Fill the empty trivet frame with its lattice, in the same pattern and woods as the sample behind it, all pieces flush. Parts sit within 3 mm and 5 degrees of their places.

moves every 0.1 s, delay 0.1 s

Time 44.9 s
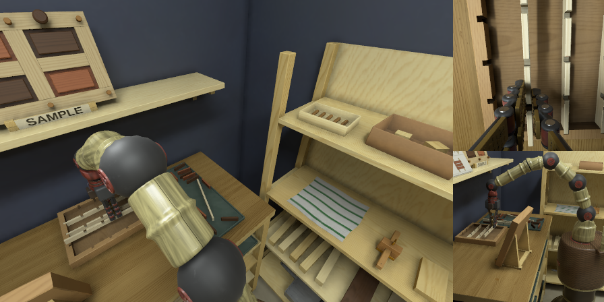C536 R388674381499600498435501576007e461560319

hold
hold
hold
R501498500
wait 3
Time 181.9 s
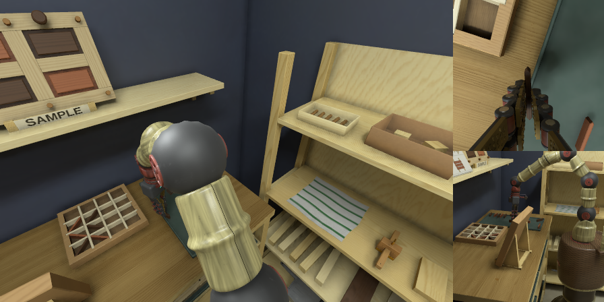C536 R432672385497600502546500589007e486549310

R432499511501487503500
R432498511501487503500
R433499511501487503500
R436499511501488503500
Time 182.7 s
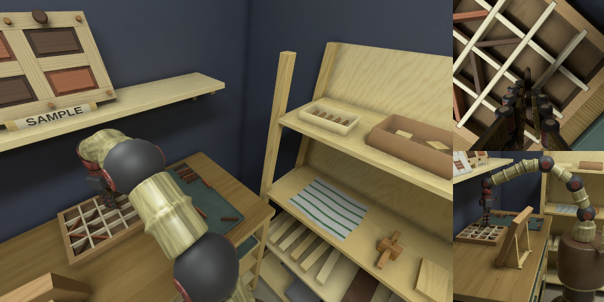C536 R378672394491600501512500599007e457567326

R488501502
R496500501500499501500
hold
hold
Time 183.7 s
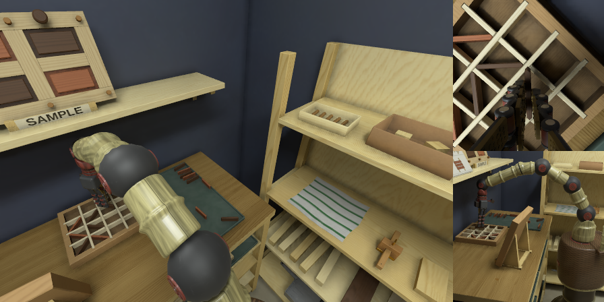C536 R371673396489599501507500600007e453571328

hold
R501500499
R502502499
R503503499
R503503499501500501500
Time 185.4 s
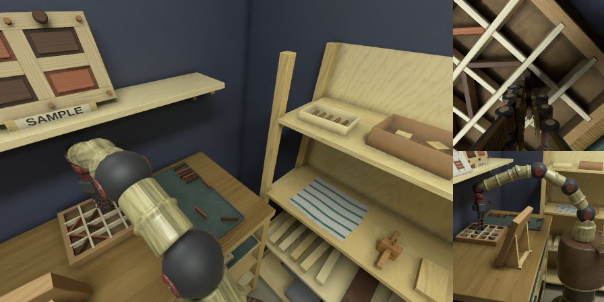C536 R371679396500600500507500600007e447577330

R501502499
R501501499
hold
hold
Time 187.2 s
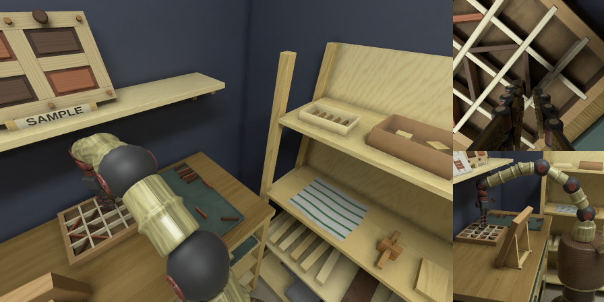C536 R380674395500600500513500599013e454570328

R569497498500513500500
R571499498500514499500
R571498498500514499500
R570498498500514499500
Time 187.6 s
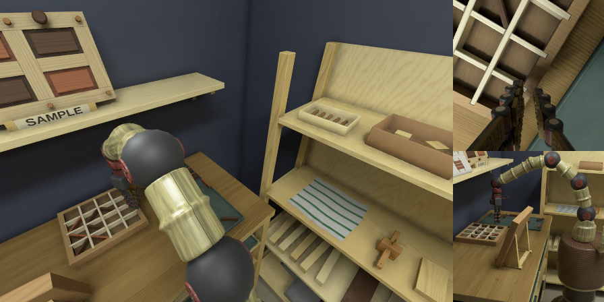C536 R411673395499600501534500594013e474556321

R571498498499514499500
R571499498499514499500
R570498498500514499500
R569498497500514498500
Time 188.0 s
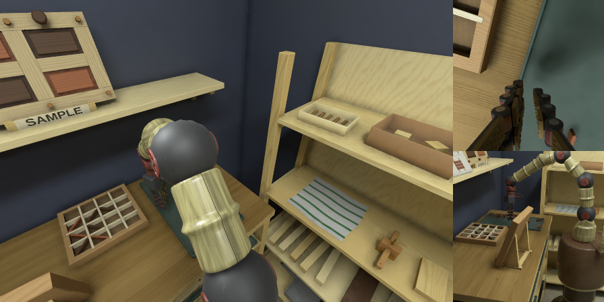C536 R438673395498600500551501586013e486551317

R564499498500513498500
R553503499500511499500
R541507499500508499500
R526510499500505498500
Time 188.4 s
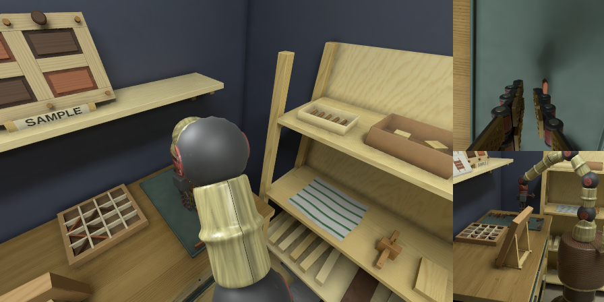C536 R466674394498600500567501574013e497547312

R513509499
R505504500500501499500
R502500499
hold
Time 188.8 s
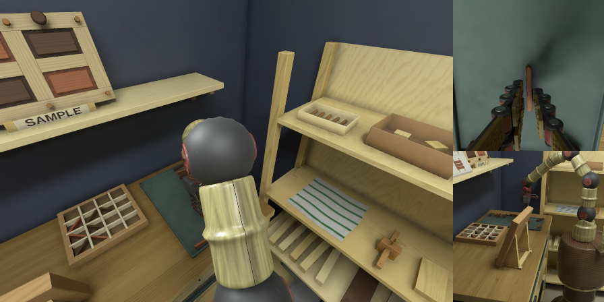C536 R472678394500600500570500571013e498548313

hold
hold
hold
R499498499
hold
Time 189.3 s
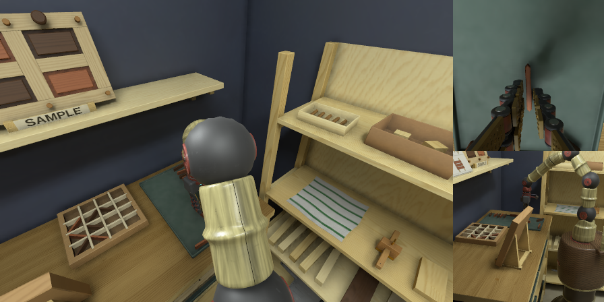C536 R472678394500600500570500571013e498548313

hold
R500502499500500500507
R501506499
R501508499
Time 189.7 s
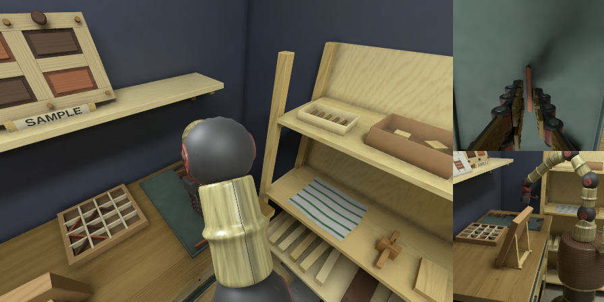C536 R471679394500600500570500571013e498548313

R501507498
R500507498
R500506499
hold
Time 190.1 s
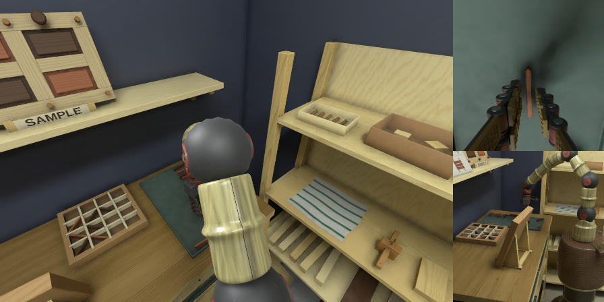C536 R471683394500600500570500571020e497550316

R501499499
hold
hold
R500498499501500500480
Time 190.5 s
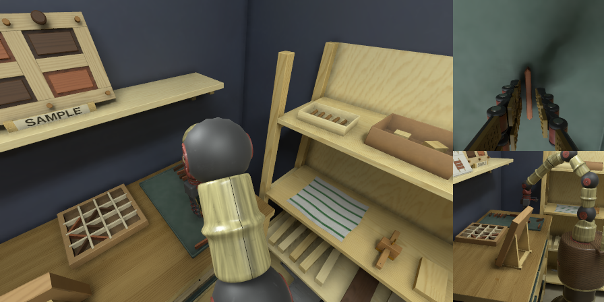C536 R472683394500600500570500571020e497550316

hold
hold
hold
hold
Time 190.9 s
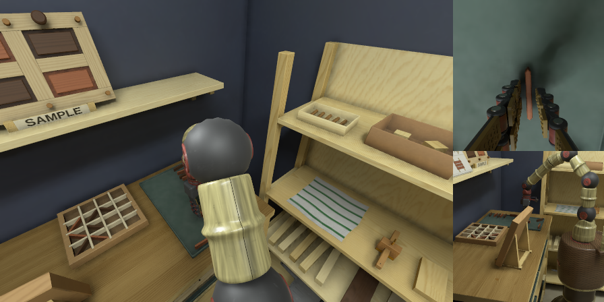C536 R472683394500600501570500571019e497550315

hold
hold
hold
R500497498
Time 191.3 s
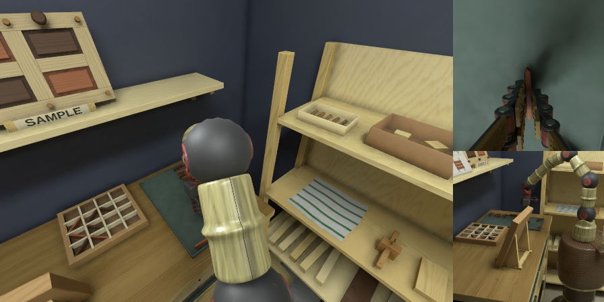C536 R472683394500600501570500571007e497550315

R500491498
R501485499
R501481499
R500480499
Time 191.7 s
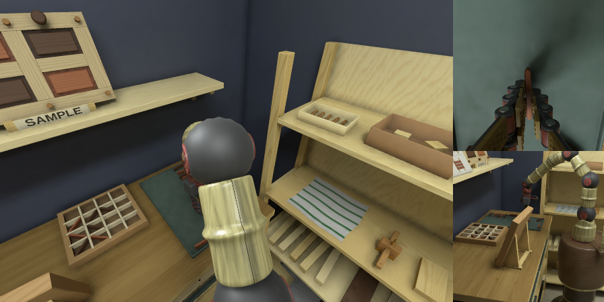C536 R472679394500600501570500571007e498549314

R495482500500499500500
R487486501500497501500
R474490502501494501500
R461492504501491502500
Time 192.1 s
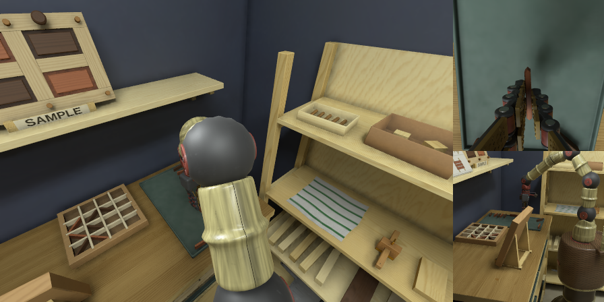C536 R467673395499600501568500573007e498547311

R448495506501488502500
R440498507501486502500
R437499507501486502500
R437498507501486503500
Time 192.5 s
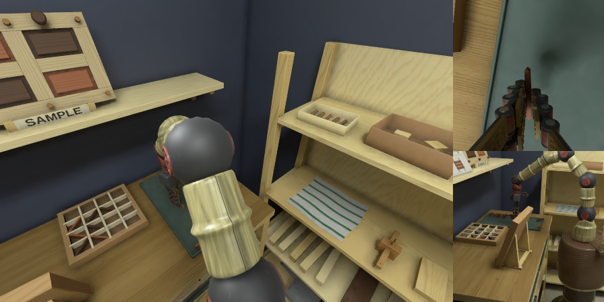C536 R444672398498600502553500585007e490550316

R437498507501485503500
R437498507501485503500
R437499507501486503500
R437499507501486503500
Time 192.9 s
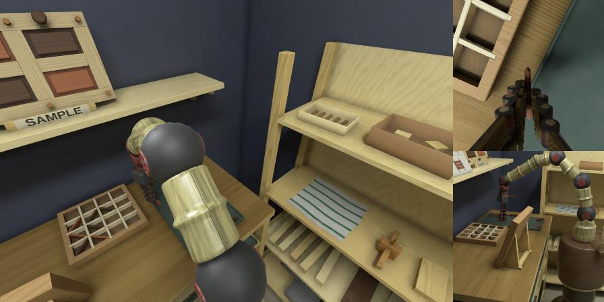C536 R414672402495600502532500595007e474558324

R440498507501486503500
R445498506501487503500
R454499506501490503500
R464500504501492503500
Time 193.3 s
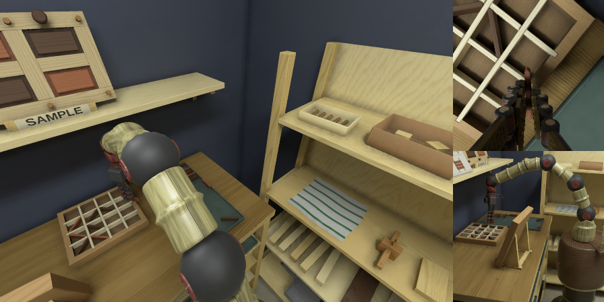C536 R391672405492600501514500599007e462566330

R475501502501494503500
R485501501501496503500
R493500501
hold
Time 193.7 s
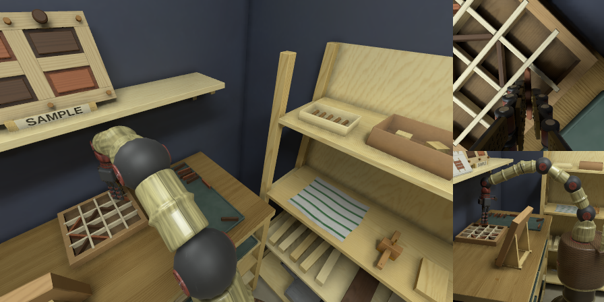C536 R383673405489599501507500600007e459569332

hold
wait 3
R501499499
R501501499
R502503498
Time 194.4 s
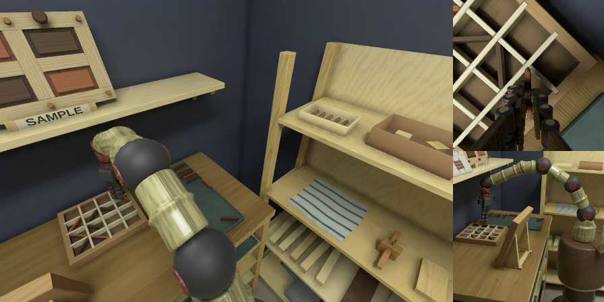C536 R382673406488599501507500600007e458570332

R503504498
R503502499
R503501499
R503501499500500498500
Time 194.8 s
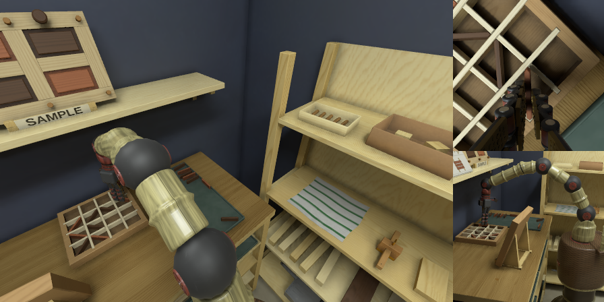C536 R383675406488599501507500600007e458570332

R501501499500500496500
R500502499500500494500
R499503499499499493500
R499504499499500494500
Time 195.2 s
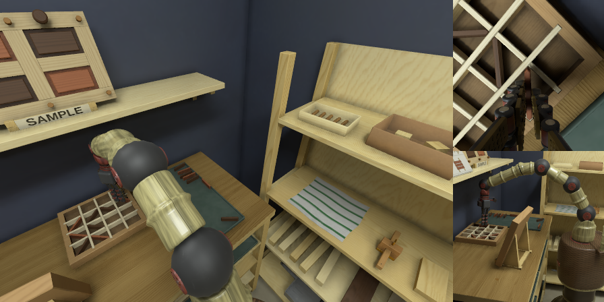C536 R383677406495600501507500600007e456572333

R499504499500500497500
R499502499
R500501499500500500500
R501503499
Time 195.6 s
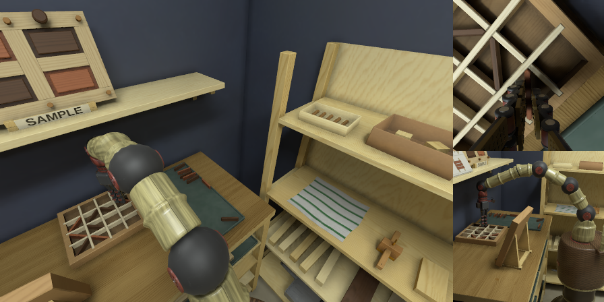C536 R383679406499600500507500600007e453575334

R500504499
R500503499
hold
hold
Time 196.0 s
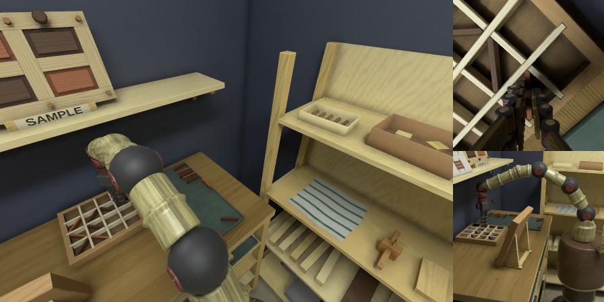C536 R382681406500600500507500600007e452576335

R501499498500500500510
R501499498500500500506
hold
hold
hold
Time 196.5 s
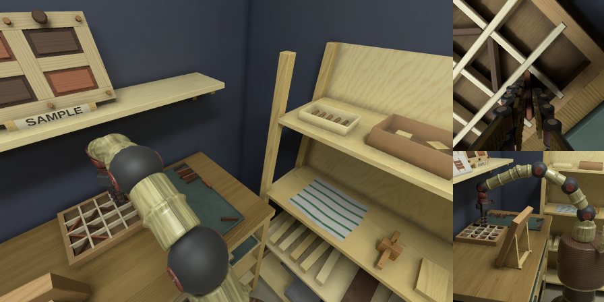C536 R383681406500600500507500600014e452576335

R500498498
R500496498
R500489499
R502483499
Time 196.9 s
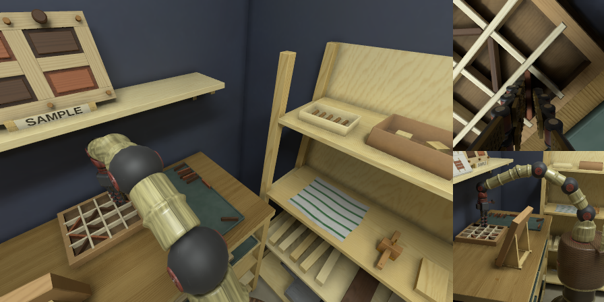C536 R383680406500600500507500600013e453576334

R508482499501501500500
R519486500500503500500
R535489503500506500500
R549491507500508500500
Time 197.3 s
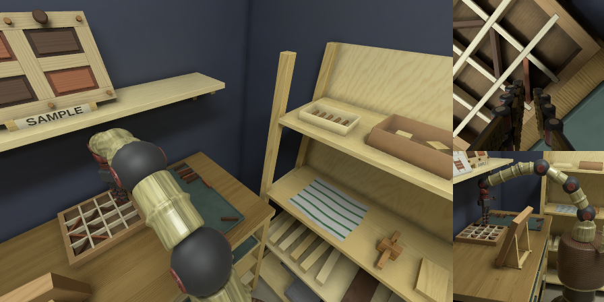C536 R391674407500600500512500599013e459570333

R560494510500510500500
R566497513500512500500
R566498517500514499500
R565498521500516499500
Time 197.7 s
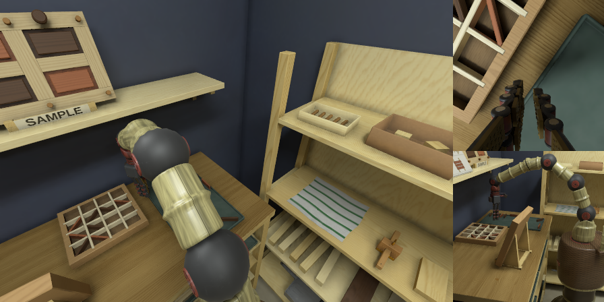C536 R414673411499600500526500597013e469564332

R563498525500518499500
R562499527500519499500
R561498530500519499500
R560499531500519499500
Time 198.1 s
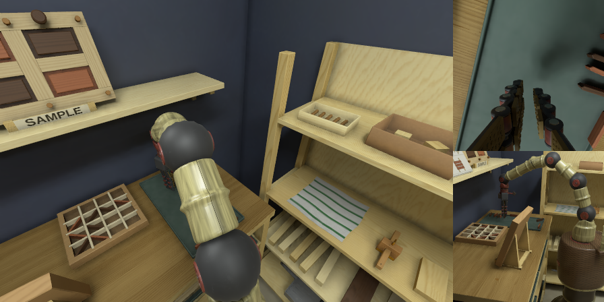C536 R441673423499600500551500586013e481561335

R559499529500518499500
R555500525501516499500
R546503519501513499500
R535506513501510499500
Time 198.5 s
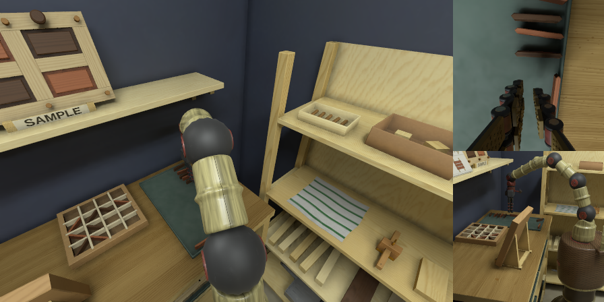C536 R465674435499600500571501571013e490563341

R522509507500506499500
R512508503500503499500
R505504500
R501500499
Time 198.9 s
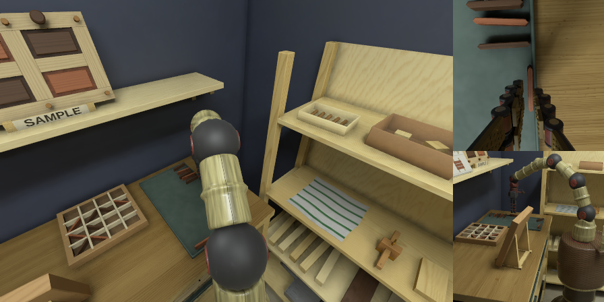C536 R473678438500600499577500564013e494565345

R500498498501500500500
hold
R500498499
R500500499500500500507
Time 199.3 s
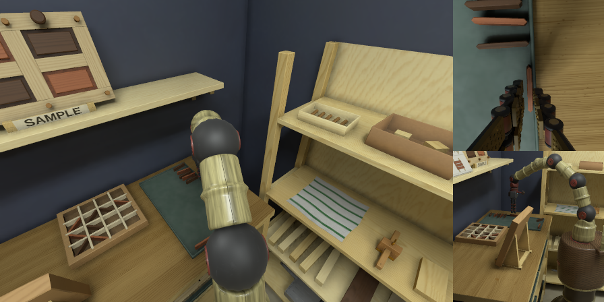C536 R473678438500600500577500564013e495565345

R501503499
R502506499
R502507499
R501506498
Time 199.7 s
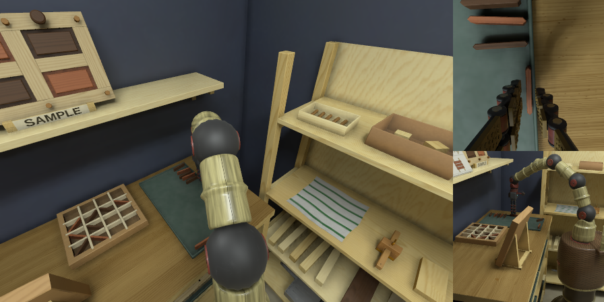C536 R474681438500600500577500564020e494566346

R500506498
R500505499
hold
hold
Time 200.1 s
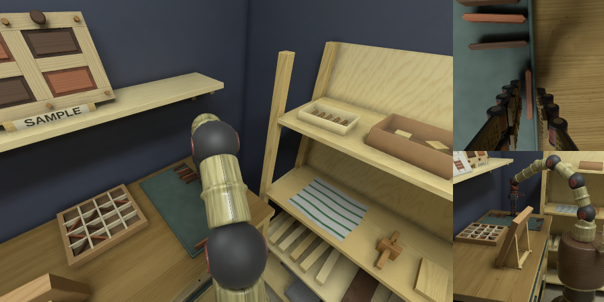C536 R474684438500600500577500564020e494567346

hold
hold
R500498498500500500480
hold
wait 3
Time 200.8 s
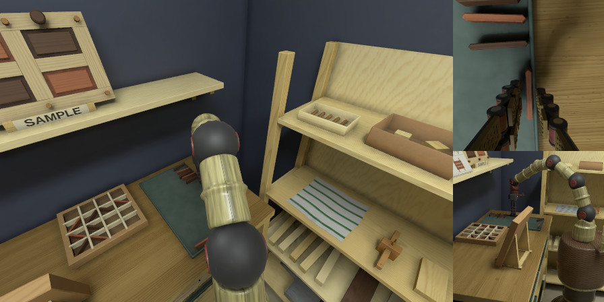C536 R474684438500600500577500564020e494567346

hold
hold
hold
hold
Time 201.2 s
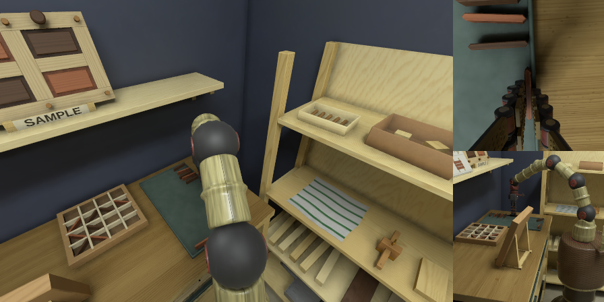C536 R474684438500600500577500564007e494567346

R501493499
R501487499
R500481499
R500479498
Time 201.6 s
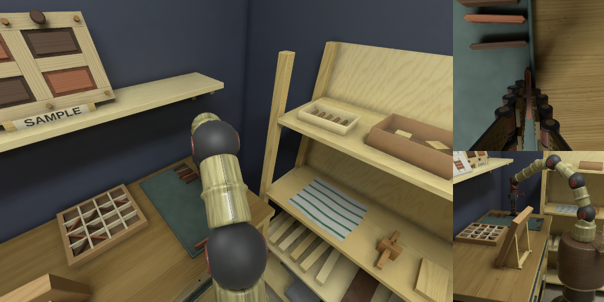C536 R474681438500600500577500564007e494566345

R497480496500501500500
R493484493501502501500
R483488485501505501500
R472491476501508501500
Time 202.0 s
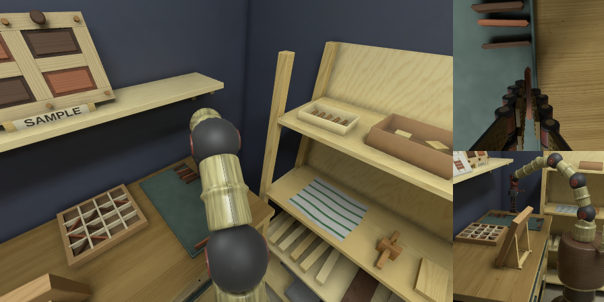C536 R472674437500600501577500563007e494563342

R461494467501510500500
R453496461501512501500
R450497459501513501500
R450498458501513501500
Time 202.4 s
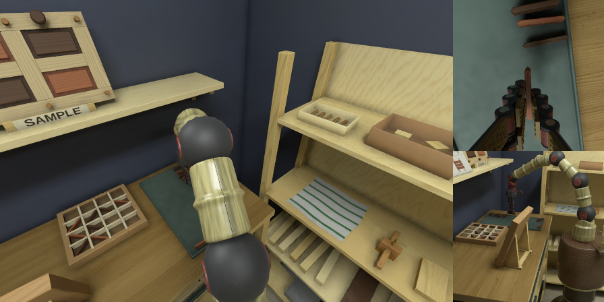C536 R456672424499600503586499551007e489558333

R450499459501513501500
R451498459501514501500
R450498459501514502500
R450498458501513502500
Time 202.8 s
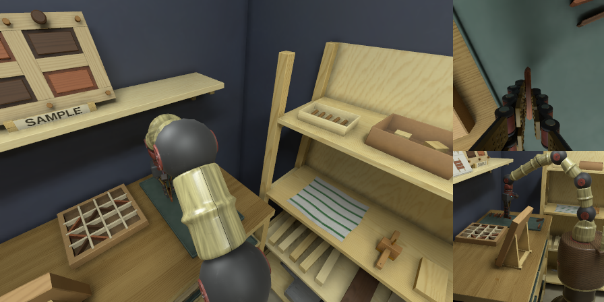C536 R432672405499600506595499530007e481554321

R450498458501513501500
R450498459501513501500
R452499460501513501500
R454499462501512501500
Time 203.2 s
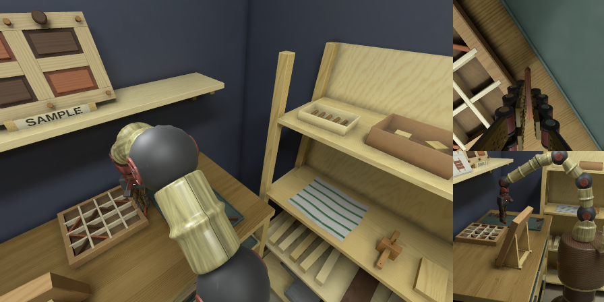C536 R413672390500600508599499513007e475553315

R461499468501511501500
R468499474501509501500
R478501481501506501500
R486502487501504500500
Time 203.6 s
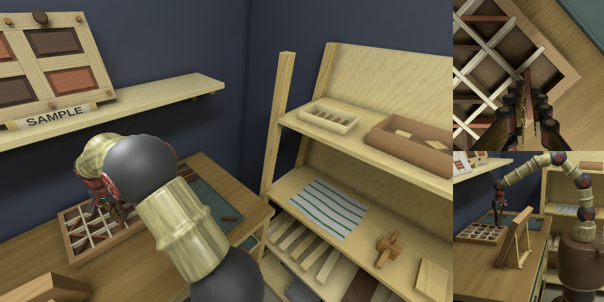C536 R396672376501600510600499497007e468555311

R493501493
hold
R501499500500500501500
hold
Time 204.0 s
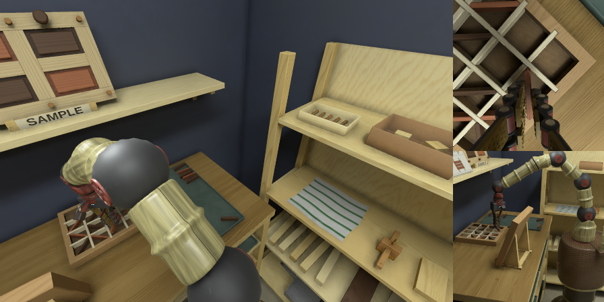C536 R391673372501599511600499493007e465555309

hold
R501498500
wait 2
R502498501
hold
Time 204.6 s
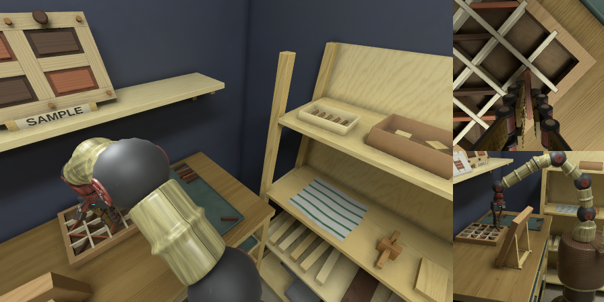C536 R391673373501599511600500493007e466555309

hold
hold
R501499499
R500501499
R499503499
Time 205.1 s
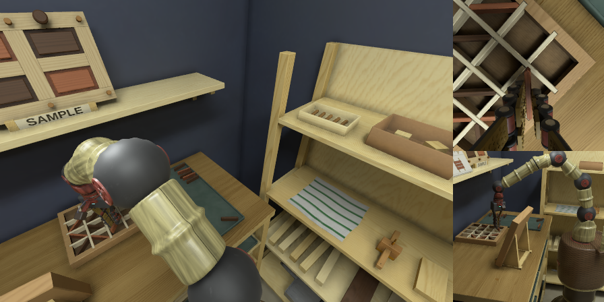C536 R391673373501599511600500493007e466555309

R499504499
R500504498
R501503497
R501501496
